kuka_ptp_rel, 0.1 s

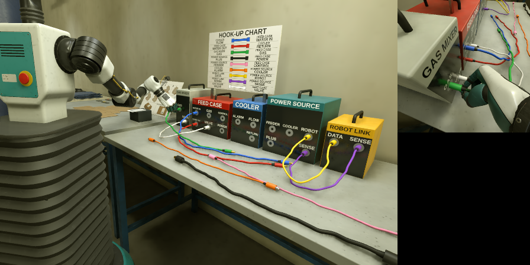R joints 56 -3 45 -41 -93 139, 661 -328 107, 54 -19 -82, -58 -79 -20, 0, tips 10 47 120, 17 52 124, 7 45 63, -10 43 56, -22 42 51. Torso joints 319. Base. Camera -732 -669 377, 95 13 -28, 14 -99 3

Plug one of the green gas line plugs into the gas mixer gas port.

PTP_REL {A1 -0.52, A2 -0.09, A3 0.94, A4 -0.08, A5 -0.35, A6 -0.24}
GRIP(0.2)
